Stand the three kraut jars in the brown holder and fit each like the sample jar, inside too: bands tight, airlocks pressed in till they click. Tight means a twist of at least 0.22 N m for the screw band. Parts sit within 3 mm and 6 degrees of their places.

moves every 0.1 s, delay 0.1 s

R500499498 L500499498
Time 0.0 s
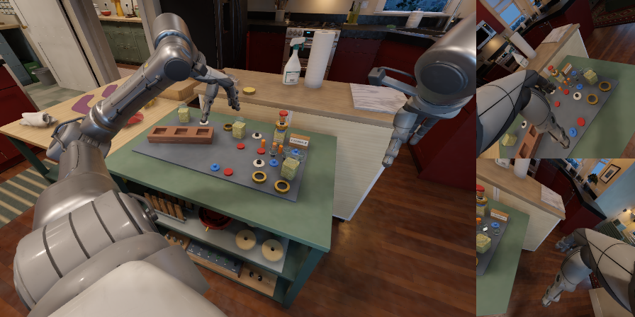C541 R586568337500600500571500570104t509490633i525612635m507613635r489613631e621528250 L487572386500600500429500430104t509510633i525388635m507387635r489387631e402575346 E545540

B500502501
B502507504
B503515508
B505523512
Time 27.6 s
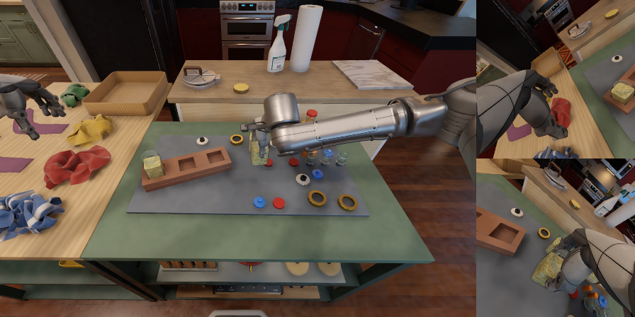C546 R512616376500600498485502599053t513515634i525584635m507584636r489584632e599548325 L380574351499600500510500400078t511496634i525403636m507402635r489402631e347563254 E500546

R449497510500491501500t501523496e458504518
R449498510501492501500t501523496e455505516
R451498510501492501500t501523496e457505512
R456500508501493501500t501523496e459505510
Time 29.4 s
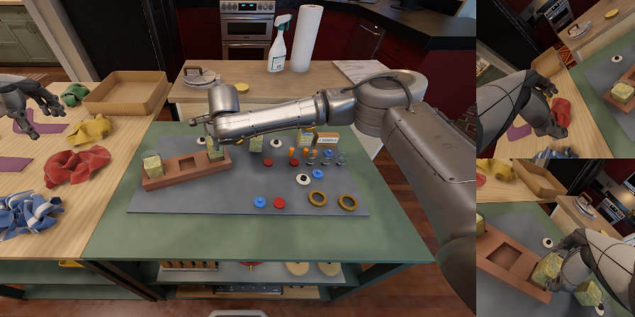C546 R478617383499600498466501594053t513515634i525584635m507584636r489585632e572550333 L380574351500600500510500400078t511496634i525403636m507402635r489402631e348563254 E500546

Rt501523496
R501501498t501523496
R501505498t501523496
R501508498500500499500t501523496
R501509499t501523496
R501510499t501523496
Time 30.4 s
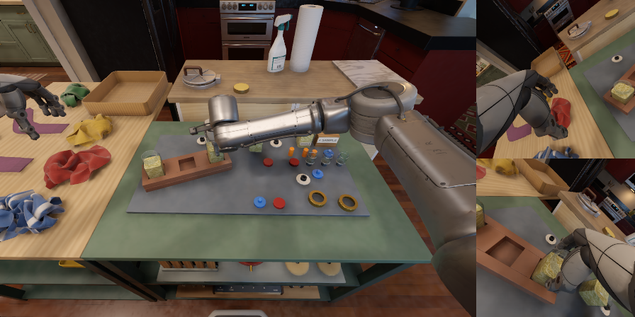C546 R478625383500600498466502594053t513515634i525584635m507584636r489585632e571556333 L380574351500600500510500400078t511496634i525403636m507402635r489402631e348563254 E500546

R501502499t501523496
Rt501523496
Rt501523496
Rt501523496i500488498
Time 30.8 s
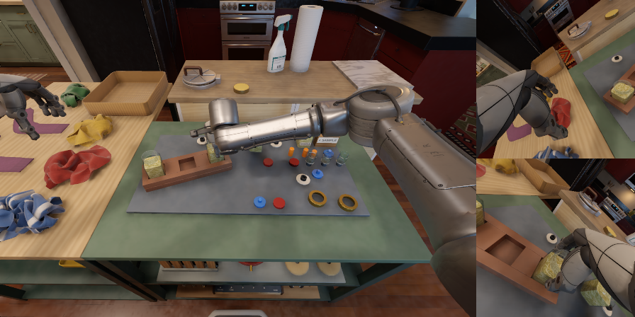C546 R478626383500600498466502594053t513515634i525584635m507584635r489584632e571557333 L380574352500600500510500400078t511496634i525403636m507402635r489402631e348563255 E500546

R501501499t500512498i500494499m500497499r500498500
Rt500501500i499500500m500500501r500500501 L501499499
R501500499t500499500i499501500m500501500r500501500
Ri500501500m500501500
Ri500501500m500501500r500502499
Rt500499500i500501500m500502500r500502500
Rt499496500i500505500m500505500r500506500
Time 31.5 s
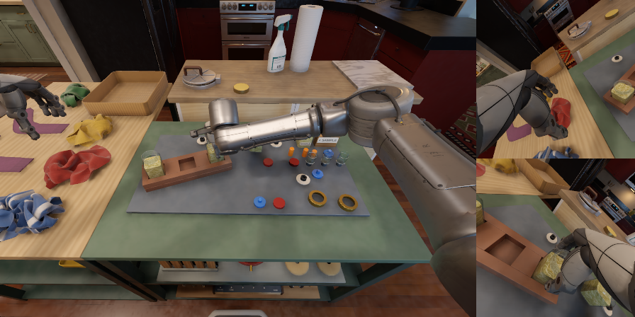C546 R478626383500600498466502594058t512512634i525586635m507586636r489586631e571557333 L380574352500600500510500400078t511496634i525403636m507402635r489402631e348563255 E500546

Rt499493500i500508500m500508500r500508500
Rt499492500i500511500m500510500r500510500
Rt499495500
hold
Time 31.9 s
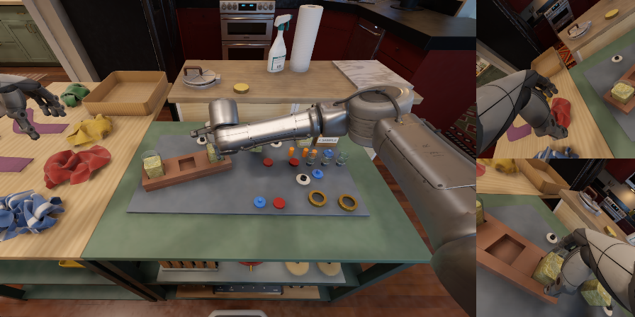C546 R478626383500600498466502594076t511504634i525597635m507596636r489597632e571557333 L380574351500600500510500400078t511496634i525403636m507402635r489402631e348563255 E500546

hold
R501495499
R501488499t500501500e498491501
R501476499e499483501
R502463499e501475501
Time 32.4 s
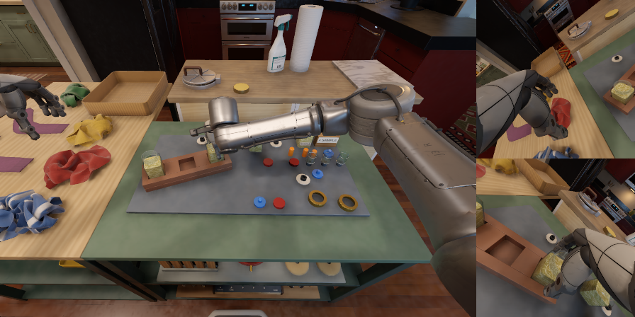C546 R478623383500600498466502594077t511504634i525598635m507597636r489598632e571553333 L380574351499600500510500400078t511496634i525403636m507402635r489402631e348563254 E500546

R506455501500502500500t499496500i500504500m500504500r500505500e504472500
R512452505500504500500e505472499
R522460512500507500500e511474497
R535477519501511500500
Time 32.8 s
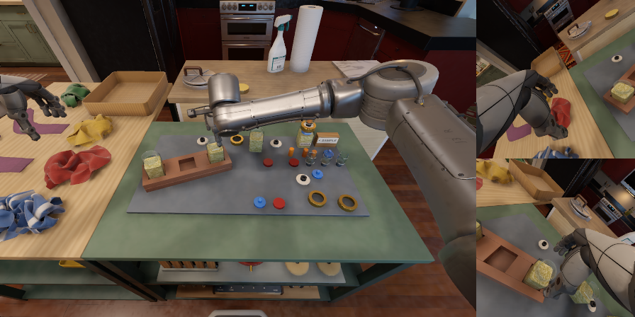C546 R481606385500600498470501595084t510501634i525601635m507601636r489602632e575542332 L380575351500600500510500400078t511496634i525403636m507402635r489402631e348563255 E500546

R545492524501513500500
R549500526500514500500m500501500
R548505525500515500500
R547507525501515499500e513505497
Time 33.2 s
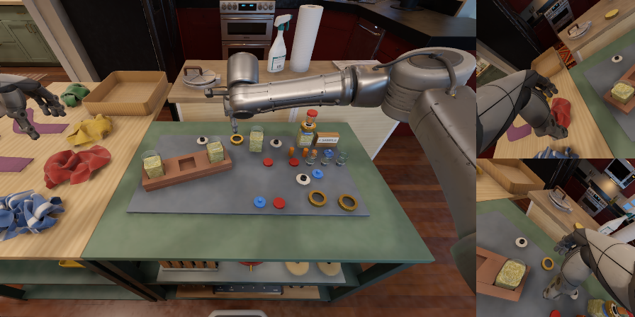C546 R499602395499600499488501599085t510500634i525601635m507602636r489602632e584542330 L380574352499600500510500400078t511496634i525403636m507402635r489402631e347563255 E500546

R543511523501514499500e511504497
R538518520501512499500
R528522514501509500500
R517520508501505500500
